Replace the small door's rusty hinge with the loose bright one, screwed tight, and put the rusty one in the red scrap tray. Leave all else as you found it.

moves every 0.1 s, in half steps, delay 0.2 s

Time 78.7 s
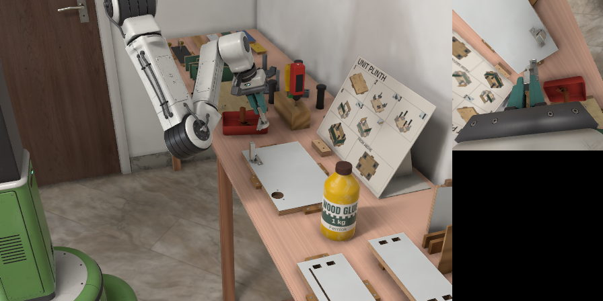C531 R524679614534593512411527537013e467659538

R514498448518566505500
R514498448520566504500
R511500447519568502500
R511500447517568503500
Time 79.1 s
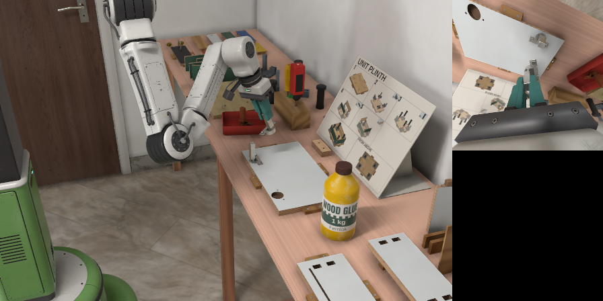C531 R527679602535594508440516579013e456665543

R509500448517566503500
R508500446518566501500
R505498443518566501500
R503500444516568501500
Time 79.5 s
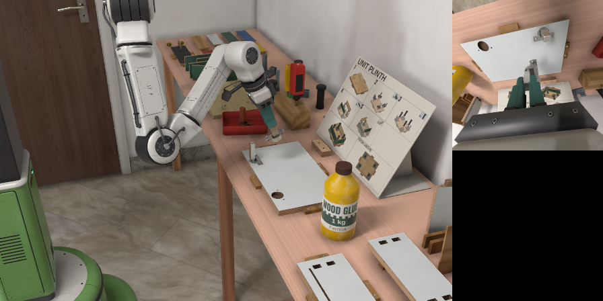C531 R529679591535594503487502599013e448670551

R499502444512568503500
R494502443511568504500
R491502441511568504500e496496491
R490504439512566503500e497480435
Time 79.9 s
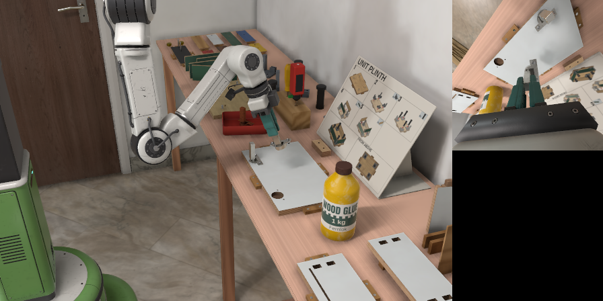C531 R529679578533594496537491592013e444673560

R490512439512566501500e488484450
R487522442512566501500e479500498
R489536452513560499500e471510524
R493548461513552499500e473510528
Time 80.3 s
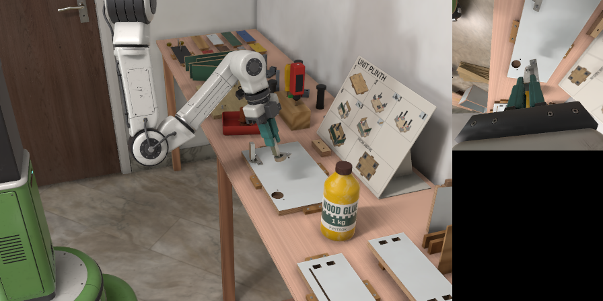C531 R527682565527596489577485562013e442671553

R499552474512536508500
R506548484512520517500
R509544491513508525500e539502513
R508538494514502526500e539480445
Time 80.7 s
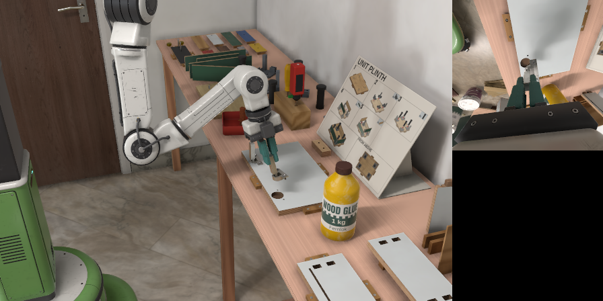C531 R526692557520598490594484531013e440673560

R508528494512500521500e530474427
R506520495509500516500
R503512501
hold
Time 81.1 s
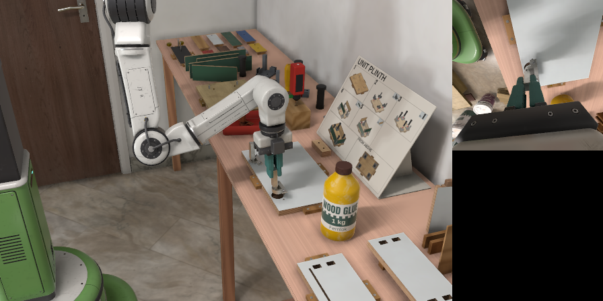C531 R528700556501600500596499528013e448669550

hold
hold
hold
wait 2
R500504500501498502500e502496490
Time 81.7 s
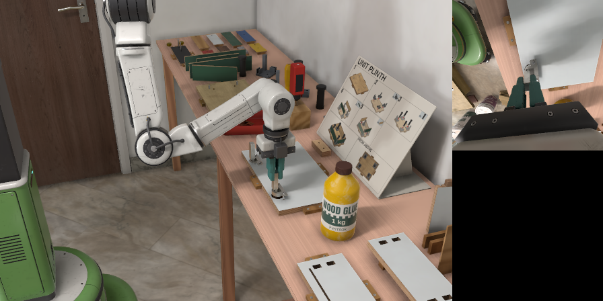C531 R529701556500600500596500528013e448669550

R499506498e501494482
R499506498e498492481
R500504500e498492481
Re498492481
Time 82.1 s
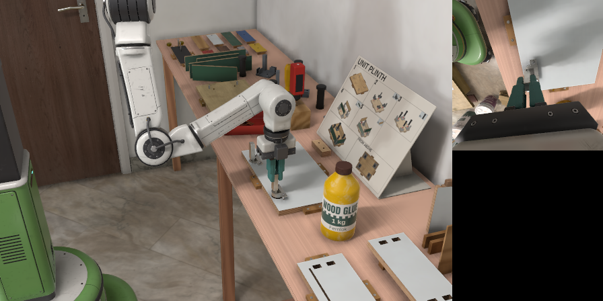C531 R528702556499600500596501529013e448668547

R499502498e498492481
R500504500e498492481
R500508500e498492481
R500510500e497492484
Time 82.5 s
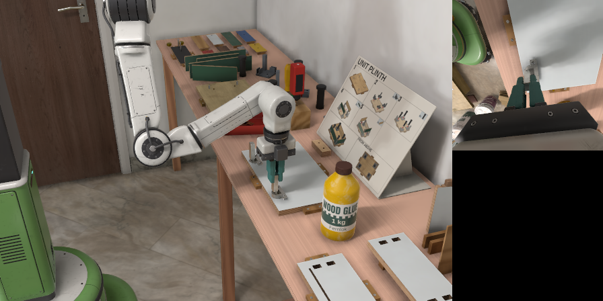C531 R529703556499600500596500529013e447666543

R498514501e495492485
R498518501e495492485
R498520501e496494486
Re499496492
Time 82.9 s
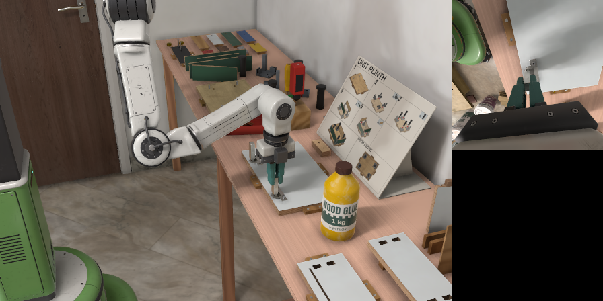C531 R528705556500600501596500529013e447664540

hold
hold
R499510503e503498492
R498504501501500502523e504492485
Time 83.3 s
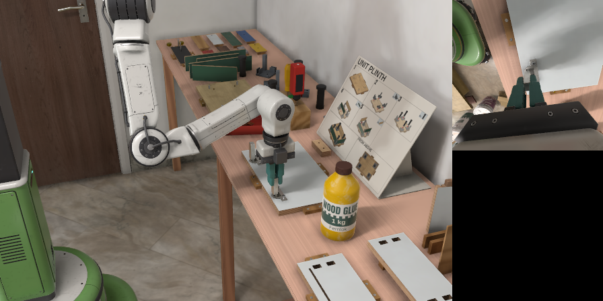C531 R528705556501600501596499529013e447664538

R498502501e504494489
hold
hold
hold
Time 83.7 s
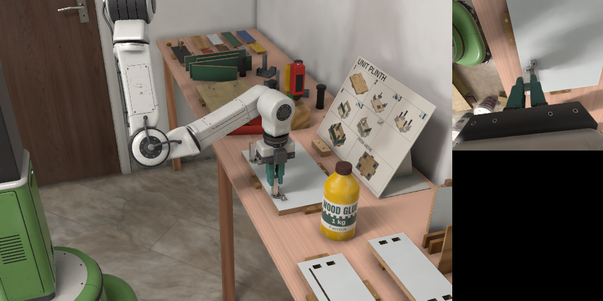C531 R528705556500600501596500529024e447663536

hold
hold
hold
R500486500e507488481
R500470500e511474462
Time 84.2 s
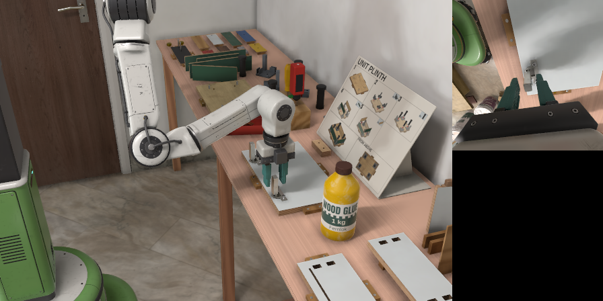C531 R528705556500600501596500529036e447663536

R500450500e518460448
R501434502500498500538e525450438
R503416503498492496500e533430423
R508402507497486493500e538412415
